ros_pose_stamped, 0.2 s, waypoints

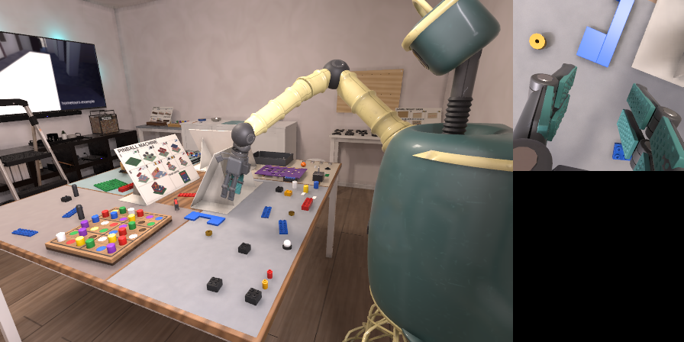R 705 -28 136, 25 6 -97, 20 -98 -1, 56. Base. Camera 129 733 520, 49 -82 -30, -86 -51 -3
pose: {position: {x: 0.7046, y: -0.0279, z: 0.1355}, orientation: {x: -0.986, y: -0.100, z: -0.129, w: 0.017}}
gripper: {position: 0.0557}
base: {forward: 0.0000, left: 0.0000, turn_left: 0.000}

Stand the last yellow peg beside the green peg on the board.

pose: {position: {x: 0.6723, y: -0.0722, z: 0.1352}, orientation: {x: -0.989, y: -0.100, z: -0.105, w: 0.016}}
